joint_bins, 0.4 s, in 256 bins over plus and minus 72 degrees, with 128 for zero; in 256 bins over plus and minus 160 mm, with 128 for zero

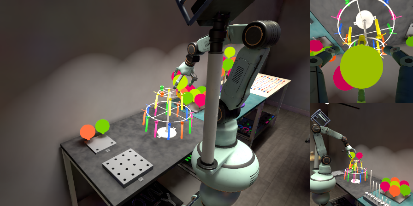R joints 13 -27 135 -2 39 -55, 325 -79 1189, 44 -14 -89, 66 71 22, 112, tips 0 -64 147, 56 32 146, -56 32 146. Torso joints 305. Base. Camera -385 866 1579, 63 -65 -42, -70 -71 4

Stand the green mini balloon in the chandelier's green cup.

128 122 123 128 139 128 201 128 128 128 128 128 128 128 128 128 128 128 128 128
